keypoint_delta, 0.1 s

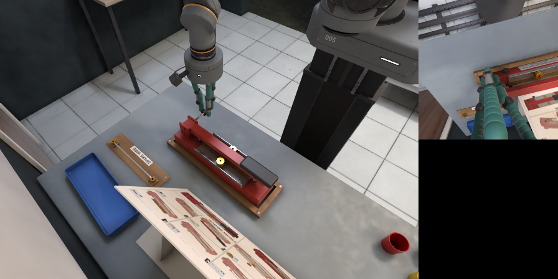R -24 563 539, 1 100 0, 97 -1 -23, 20. Base. Camera 665, -2 80 59, 100 3 0

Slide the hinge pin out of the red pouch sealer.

R510504521508500497491500501 B500500500
